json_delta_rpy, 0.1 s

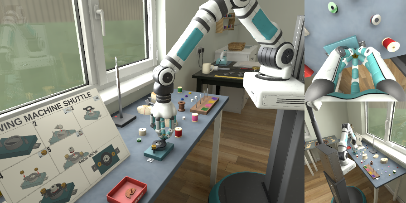R 531 298 59, 0 1 -100, -100 3 0, 13, tips 0 -14 147, 13 -5 147, 9 11 147, -8 12 147, -13 -4 147. Base. Camera 403 1086 506, 20 -91 -35, -98 -20 -3

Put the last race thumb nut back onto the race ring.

{"arm": {"position": {"x": 0.1, "y": -0.2, "z": -1.3}, "rotation": {"roll": 0.0, "pitch": 0.1, "yaw": -0.5}, "grip": 0.00}}
